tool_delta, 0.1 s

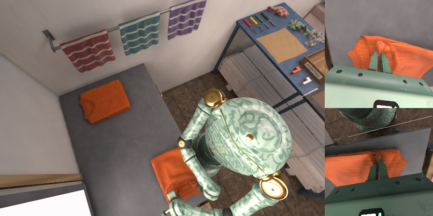R 254 1178 -57, -9 98 17, 46 19 -87, 5. L 71 1178 -139, -8 98 17, -45 -19 87, 8. Base. Camera 1996, 1 93 37, 100 -1 0

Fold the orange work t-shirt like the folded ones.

R501504500498500500515 L500492498502500500512 B500500500
